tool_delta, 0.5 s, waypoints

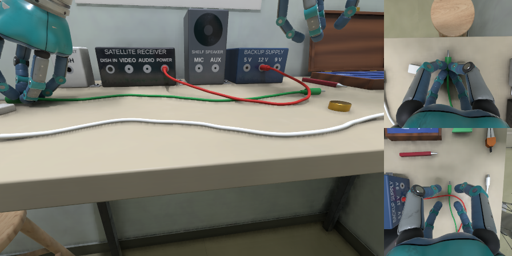R 208 -39 328, 45 89 7, -53 33 -78, 38, tips 0 -26 123, 26 0 123, 0 26 123, -26 0 123. L -255 54 266, -45 89 -5, -71 -33 62, 6, tips 0 10 122, 12 0 123, 0 -10 122, -11 0 123. Base. Head -3 23. Camera 70, 0 39 92, 100 0 0

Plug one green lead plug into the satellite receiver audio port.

R500499500501499498501t500500500i500500500m500500500r500500500 L506509467500499501494t500496497i491500495m500508495r509500495 B500500500
